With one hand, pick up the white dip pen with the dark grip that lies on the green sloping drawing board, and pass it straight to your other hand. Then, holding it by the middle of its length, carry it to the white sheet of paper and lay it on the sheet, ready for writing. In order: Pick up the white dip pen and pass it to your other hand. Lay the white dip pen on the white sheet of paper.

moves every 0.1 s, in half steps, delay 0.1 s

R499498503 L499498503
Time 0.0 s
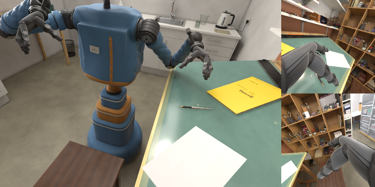C537 R415553386565559453441499419096t517487622i529606624m506607625r482607621e334565448 L567577400446556437432515572096t517513622i529394624m506393625r482393621e563616496

Lm500502500
Lm500519499r501511502
Lm500544486r504542495
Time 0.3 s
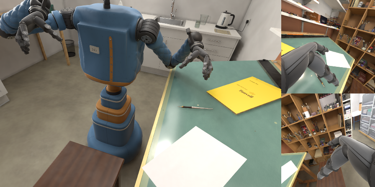C537 R415553386565560453441499419096t517487622i529606624m506607625r482607621e334565448 L567578400446556437432515572096t517513622i529394624m506395625r482393621e563616496

Li500501500m500555464r505563468
Lm500540458r503550450
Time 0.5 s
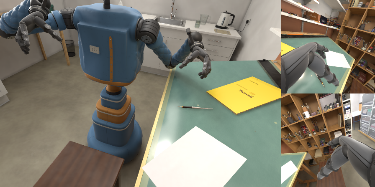C537 R415553386565560453441499419096t517487622i529606624m506607625r482607621e334565448 L567578400446556437432515572085t517513622i529394624m506428617r485424620e563616496

Lm500517470r501523457
hold
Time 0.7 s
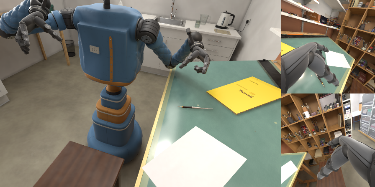C537 R415553386565560453441499419096t517487622i529606624m506607625r482607621e334565448 L567578400446556437432515572072t517513622i529395624m506454586r487459582e563616496

Lm500502494r500501493
Li500501501m500501495r500499495
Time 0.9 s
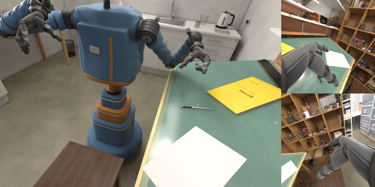C537 R415553386565560453441499419096t517487622i529606624m506607625r482607621e334565448 L567578400446556437432515572071t517513622i529395624m506456579r487461571e563616496

R507504501503500496500t500506502i499494501m500494500r501494500 L501498497501502497500t500494502i499511502
R520516499510502490500t500511502i499489501m500488500r501488500 L502498492502504492500t500489502i498516500
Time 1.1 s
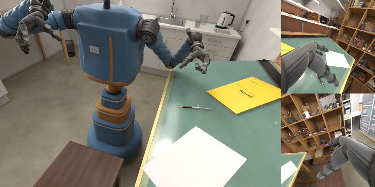C537 R415553386565559453441500419096t517487622i529606624m506607625r482607621e334565448 L567578400446556437432515572070t517513622i529396624m506457576r487460568e563616496

R532530497517502484500t500512501i499489501m500488500r501488500 L506500486505506488500t500488501i499513498
R542540494523502479500t500512500i499488500m500488500r501489500 L506502481506506486500t500489499i499510492
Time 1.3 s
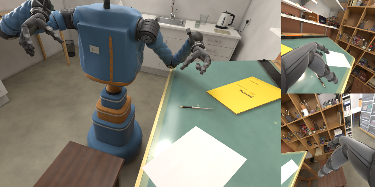C537 R418556386568559455441506420085t517495624i528597625m506598625r483598621e335566446 L568578399447559439434517573056t517505624i528409625m506457575r487460567e565615496

R548546493525504475500t500510500i499488500m500488500r501488500 L505504479508508485500t500490494i499511486
R551548493527504474500t500511500i499489500m500488500r501489500 L507504476509508482500t500488487i499511487
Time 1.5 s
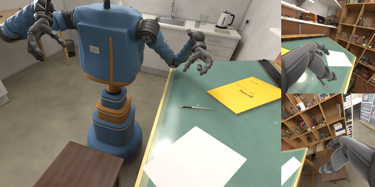C537 R423561385572556460441519421071t517503624i527590625m506591625r483591621e338569444 L569579397449563442437518575045t517498623i527416620m506457575r487460567e568613494

R551550493527504474500t500512500i499489500m500488500r501488500 L508504473509508479500t500489485i499510492
R551550493526504473500t500510500i499488500m500488500r501488500 L506504472509510479500t500490490i499510498
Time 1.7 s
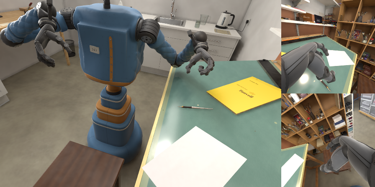C537 R429566384577553464443533425057t517509624i527583625m506583625r484583621e342572440 L570580394452569446441520578033t517489615i527424610m506457575r487460567e571610492

R551550493526504473500t500510500i499489500m500489500r501489500 L506506472509510479500t500490496i499505500
R551550493527504474500t500509500i499494500m500495500r500495500 L507506474509508479500t500490499i499505500
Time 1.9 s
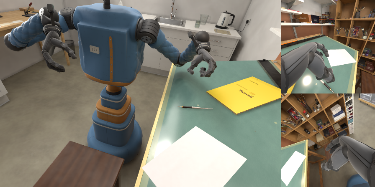C537 R435572383582548468446546430043t517516624i526575625m506576625r485576621e346577438 L571581390455574450446521581024t517483608i526430609m506457575r487460567e576607490

R549550494527504474500t500499500m500499500r500496500 L507506474509508479500t500496500
R549550494526504473500t500507498i500494498m500496499r500498500 L507506474509510479500
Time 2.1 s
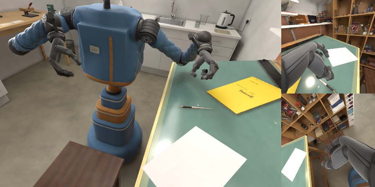C537 R441578382586543472450558436034t517521624i526571625m506572625r485572621e351581437 L572582387460579455450522584017t517477608i526432609m506457575r487460567e579604488

R551550493526504473500t500502500i500499500m500498500 L505508475509510479500t500499500
R551550493527502474500t500506499i500497500 L504508478509510479500t500498499
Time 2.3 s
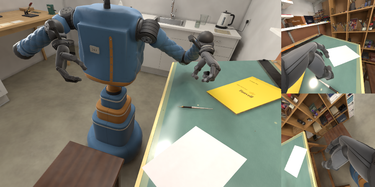C537 R447583381589537475455569443030t517522623i525568624m506570624r485570621e354587436 L573583384464584459455523587016t517477608i526433609m506457575r487460567e582601485

R551550493527502474500t501513497i500494499m500497499 L505510479509510479500t500501499i500501499
R552550495527504474500t499500500i500502500m500500501 L505512479509508479500t500498499i499504499m500500499r500500499
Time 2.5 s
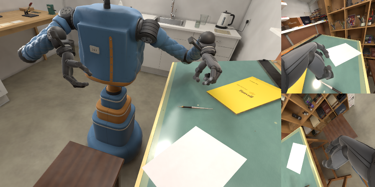C537 R453589380593531478462579452027t517525623i525568625m506570625r485570621e359592436 L574585382469588464461523589014t517476608i526433609m506457575r487460567e585597482

R550552496527504474500t500496501m500501500 L504514482509508479500t500498500i500501500m500499500r500500501
R549552494526504473500 L505516484509510479500t500497500i500502500r500500499
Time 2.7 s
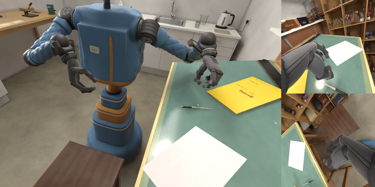C537 R459594379595524479470587461023t517528622i525567624m506569625r485570621e363596436 L575587379475592469465522591013t517475607i526435608m506457574r487460566e587595480

R551550493526504473500t500497501 L504518486509510479500t500499500i500498500m500500501r500500501
R554550494527504474500 L503520489509510479500i500498500
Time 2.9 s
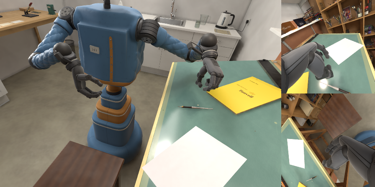C537 R465600378597516480479593471029t517524623i526570625m506570624r485570621e367601438 L575589377482594473471521593012t517474607i526436608m506456575r487460566e589592478

R554552496527504474500e553544515 L502524492509510479500
R557554497527504474500 L503528496509508479500
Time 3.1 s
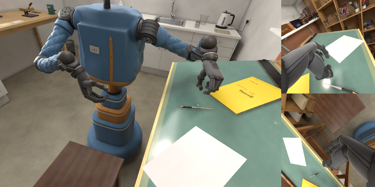C537 R471606377598508480488597481030t517523624i526570625m506570624r485570621e372606439 L576592376488597477476519595012t517474607i526434608m506456575r487460567e590590477

R564558500526504473500 L502534504509508479500
R572562503526504473500 L501540511509510479500
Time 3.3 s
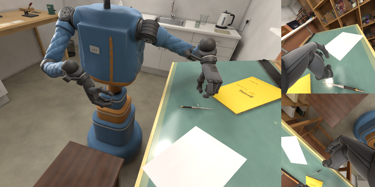C537 R478612377598501479498600492030t517523624i526570625m506570624r485570621e378611441 L577596376495598481480518596013t517474607i526433609m506456575r487460567e591588476

R579566508524504476500e558524512 L500548518509510479500
R584566512516504483500e546506501 L500554525509510479500
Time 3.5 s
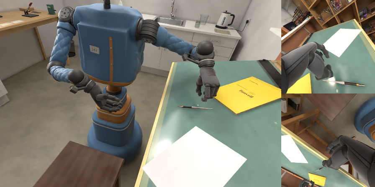C537 R486619377597493478508600502030t517523624i526570625m506570624r485570621e385615443 L578601377502599485485515598013t517474607i526433609m506456575r487460567e591588477

R584562517502506490500e534494491 L500554530509508482500e487520523
R581558520485508497500e529488487 L498552530509508482500e483526523
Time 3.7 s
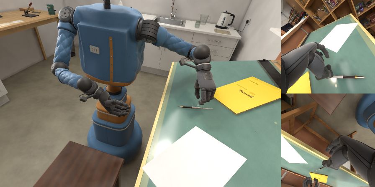C537 R495626378596488476514599506030t517523624i526570625m506570624r485570621e390616443 L578607380509599488490513599013t517474607i526433609m506456575r487460567e590588480

R569548524473510505500e527488488 L498546526508506485500
R555534523471508509500e527490490 L497538524505506488500
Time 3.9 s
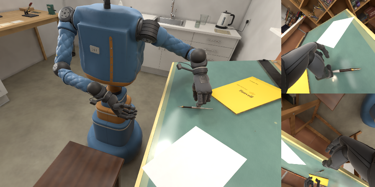C537 R504633380595486473514599498030t517523624i526570625m506570624r485570621e394615442 L578613383516598491493510599013t517474607i526433609m506456575r487460567e588591483

R542524519474506507500e527494495 L498530522504504491500
R530516514480504506500e524498499 L498524517502504492500e490512512
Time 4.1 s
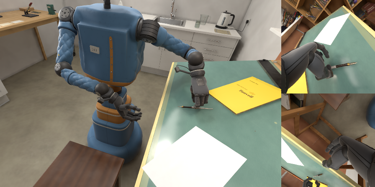C537 R510636382595486472511599487030t517523624i526570625m506570624r485570621e397614441 L578617385519598492496509600013t517474607i526433609m506456575r487460567e587592485

R519508510487504505500e519500501 L499514512502502495500e491514505
Re509500500 L499504507e496508500
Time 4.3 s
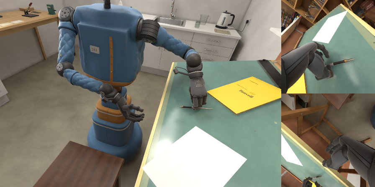C537 R513638383595486472509598481030t517523624i526570625m506570624r485570621e399614441 L578620387522597493497508600013t517474607i526433609m506456575r487460567e586593487

Le498502496
hold
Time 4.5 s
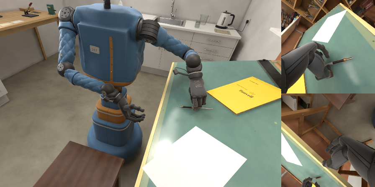C537 R513638383595486471508597479030t517523624i526570625m506570624r485570621e400614441 L578621387522597494497507600013t517474607i526433609m506456575r487460567e585594487

R499498503
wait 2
L497494504
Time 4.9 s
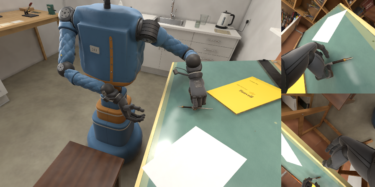C537 R514638383595486471508598479030t517523624i526570625m506570624r485570621e400614441 L578621387522597493497507600013t517474607i526433609m506456575r487460567e585594487

hold
hold
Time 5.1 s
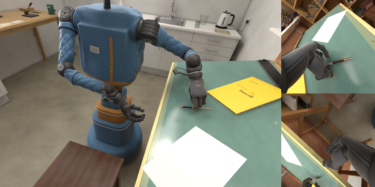C537 R514638383595486471508598479030t517523624i526570625m506570624r485570621e400614441 L578620387522597493497507600013t517474607i526433609m506456575r487460567e585594487

L499496503
L501500502502502499500
L502504499502504499500
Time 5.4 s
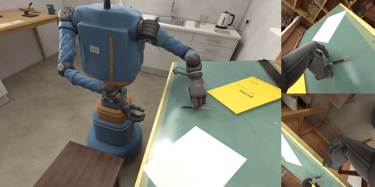C537 R514638384595486471508598479030t517523624i526570625m506570624r485570621e400614441 L578620387522597494497507600013t517474607i526433609m506456575r487460567e585594487

L502508499502504499500
L503508501
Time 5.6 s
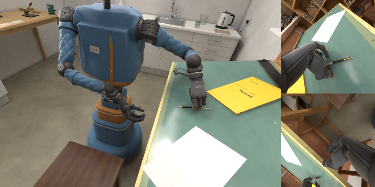C537 R514638384595486471508598479030t517523624i526570625m506570624r485570621e400614441 L579621387522597494499506600013t517474607i526433609m506456575r487460567e585594487

L501506502500502500500
L501502502
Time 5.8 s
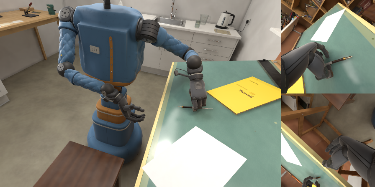C537 R514638383595486471508598479030t517523624i526570625m506570624r485570621e400614441 L579622386523597494499506600013t517474607i526433609m506456575r487460567e585594487

L501502502
L499502503
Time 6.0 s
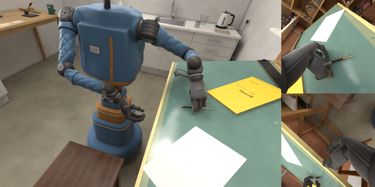C537 R514638384595486471508598479030t517523624i526570625m506570624r485570621e400614441 L579623386522597494500506600013t517474607i526433609m506456575r487460567e585594487

L499502503
L499500503
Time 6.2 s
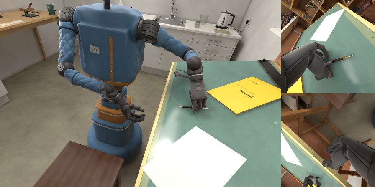C537 R514638383595486471508598479030t517523624i526570625m506570624r485570621e400614441 L579624386522597494500506600013t517474607i526433609m506456575r487460567e585594487

L499500503
hold
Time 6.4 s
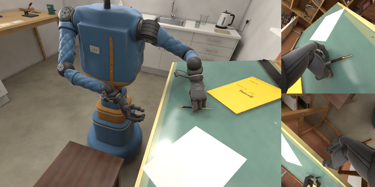C537 R513638383595486471508598479030t517523624i526570625m506570624r485570621e400614441 L579624386522597494500506600013t517474607i526433609m506456575r487460567e585594488

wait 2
L498498501
L501502502
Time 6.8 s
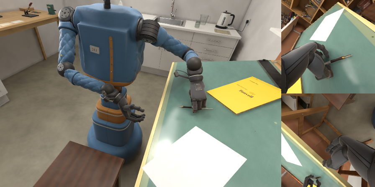C537 R513638383595486471508598479030t517523624i526570625m506570624r485570621e400614441 L579624386522597494500506600013t517474607i526433609m506456575r487460567e585594488

L501502502
hold
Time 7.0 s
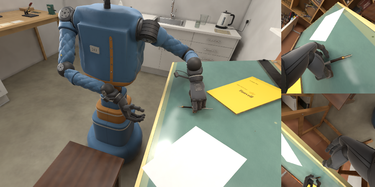C537 R513638383595486471508598479030t517523624i526570625m506570624r485570621e400614441 L580625386522597494500506600013t517474607i526433609m506456575r487460567e585594488

L499500503i500500501
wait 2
Lt500497501i500503501
L501500502t500495500i500505500
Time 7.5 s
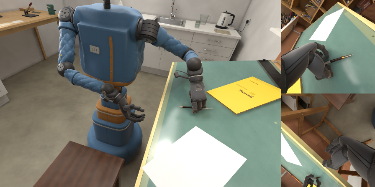C537 R513638384595486471508598479030t517523624i526570625m506570624r485570621e400614441 L580625386522597494500506600012t517474607i526434609m506456575r487460567e585594488

hold
Li500505500
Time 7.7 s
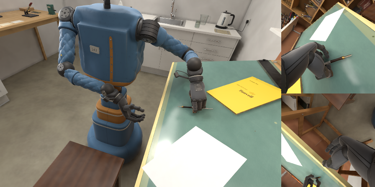C537 R513638384595486471508598479030t517523624i526570625m506570624r485570621e400614441 L580625386522597494500506600009t517471608i526436609m506456575r487460567e585594488

Li500504500
Lt500499500i500504500
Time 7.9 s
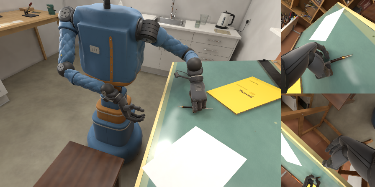C537 R513638383595486471508598479030t517523624i526570625m506570624r485570621e400614441 L580625386522597494500506600005t517469607i525439608m506456575r487460567e585594488

Lt500498500i500504500
Lt500497501i500504501
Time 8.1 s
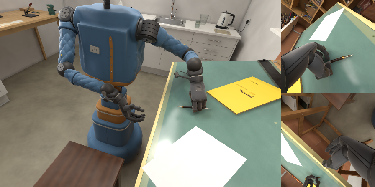C537 R513638384595486471508598479030t517523624i526570625m506570624r485570621e400614441 L580625386522597494500506600004t517469607i525441608m506456575r487460567e585594488

Lt500497501i500504501
Lt500496500i500504500
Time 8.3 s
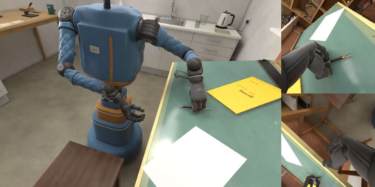C537 R513638384595486471508598479030t517523624i526570625m506570624r485570621e400614441 L580625386522597494500506600001t518467607i525444608m506456575r487460567e585594488

Lt500496500i500505500
Lt500500499i500501499r500500499
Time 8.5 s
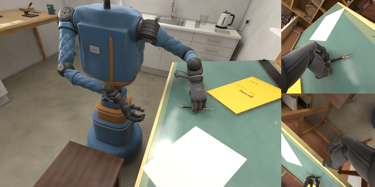C537 R513638384595486471508598479030t517523624i526570625m506570624r485570621e400614441 L580625386522597494500506600000t517466608i525446609m506456575r487460567e585594488

Lt501498499i500503498m500500498r500500498
Lt501495497i500504496m500500497r500500497
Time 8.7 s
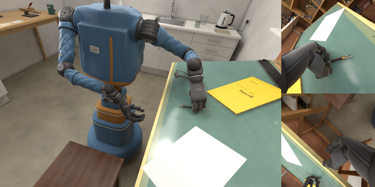C537 R513638384595486471508598479030t517523624i526570625m506570624r485570621e400614441 L580625386522597494500506600000t517465608i524447609m506456575r487460567e585594488

L499500503t501495498m500500497r500500497
L489502497t501494498i500505498m500500497r500500497
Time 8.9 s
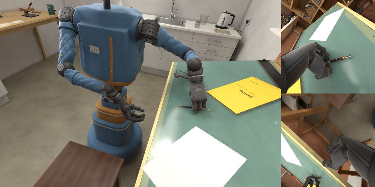C537 R514638383595486471508598479030t517523624i526570625m506570624r485570621e400614441 L580625386522597494500506600000t517465607i525447608m506456573r487460565e585594488

L476502490500498500500m500500497r500500497
L462506484t501495499m500500497r500500497
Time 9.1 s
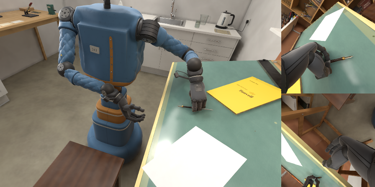C537 R514638384595486471508598479030t517523624i526570625m506570624r485570621e400614441 L579625386522597494500506600000t517465606i525447608m506456572r487460563e585595487

L450508479500496500500m500500497r500500497
L439510476
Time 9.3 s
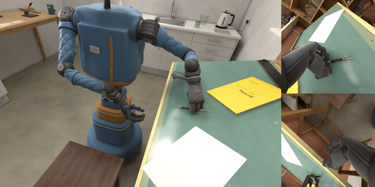C537 R514638384595486471508598479030t517523624i526570625m506570624r485570621e400614441 L575626384522597494499506600000t517465607i524447608m506456570r487460561e586595484

L431514476497498499500m500500497r500499497
L426514480497498499500
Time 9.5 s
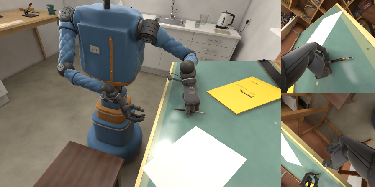C537 R513638383595486471508598479030t517523624i526570625m506570624r485570621e400614441 L569627381522597495498506600000t517465607i524447608m506456568r487460560e587596479

L424516486m500500497
L423516491r500499499e505498441
